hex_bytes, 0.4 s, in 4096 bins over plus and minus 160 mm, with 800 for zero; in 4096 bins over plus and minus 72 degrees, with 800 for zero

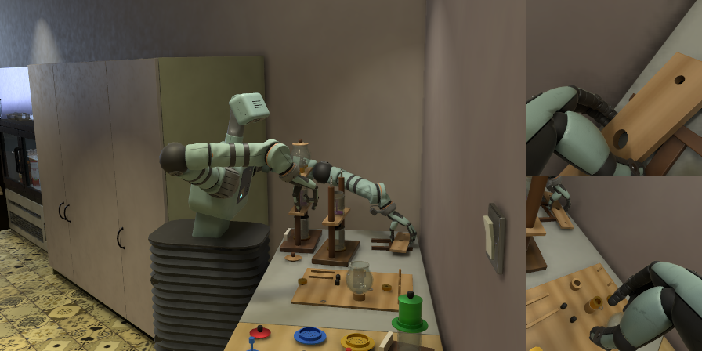R 120 432 1650, 0 99 12, 100 -1 9, 18, tips 13 18 104, 13 61 105, 5 37 62. L 508 672 2022, 1 100 -1, -93 1 36, 52, tips 13 -7 105, 18 -72 105, 3 -72 105. Base. Camera 697, -1 20 98, 100 3 0

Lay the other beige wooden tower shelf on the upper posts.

800800800800800800C4C800800800800800800800800800819849572800800800895800800800800800800800800800800800800
